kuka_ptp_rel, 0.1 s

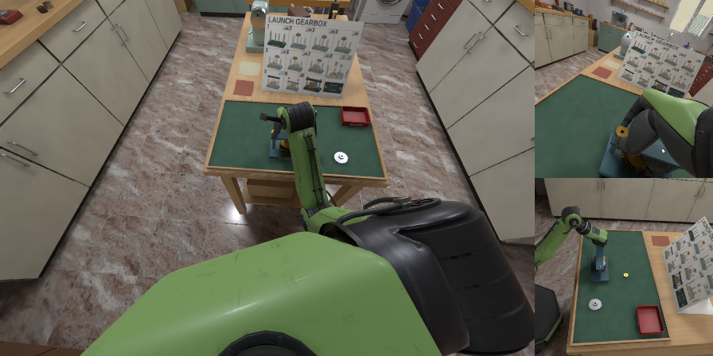R joints 16 5 120 -95 32, 536 -174 127, 13 24 -96, 90 -44 1, 8, tips 16 30 124, 15 63 125, 6 44 68, -10 40 59. Torso joints 685. Base. Camera 111 -18 639, 43 -13 -89, -29 -96 0

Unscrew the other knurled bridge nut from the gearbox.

PTP_REL {A1 0.86, A2 -0.92, A3 -0.64, A4 -0.56, A5 -12.13}
GRIP(0.0)
SET_thumb({thumb_x -0.8, thumb_y -5.8, thumb_z 0.9})
SET_index({index_x -1.2, index_y 5.0, index_z 1.0})
SET_middle({middle_x 0.0, middle_y 0.0, middle_z -0.9})
